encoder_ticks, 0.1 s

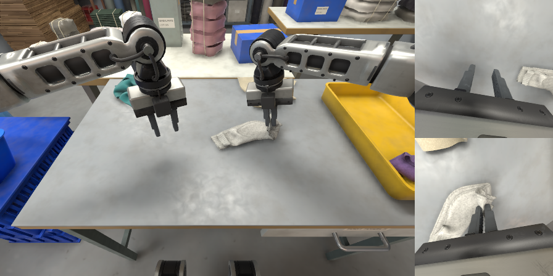R joints 88 27 -96 77 -96 98 -112, 502 -187 794, -9 -27 -96, -30 -91 29, 6. L joints 82 32 -79 101 -96 97 -89, 436 105 832, 0 0 -100, 39 -92 0, 36. Torso joints 287. Base. Head 0 49. Camera 118 0 1157, 66 0 -75, 0 -100 0
3052,2353,955,2927,957,3168,779,6,2978,2411,1144,3196,961,3154,1033,36,287,0,0,2048,2048,2602

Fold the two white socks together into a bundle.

3047,2301,932,2886,939,3186,762,7,2978,2411,1144,3195,961,3154,1033,36,287,0,0,2048,2047,2604
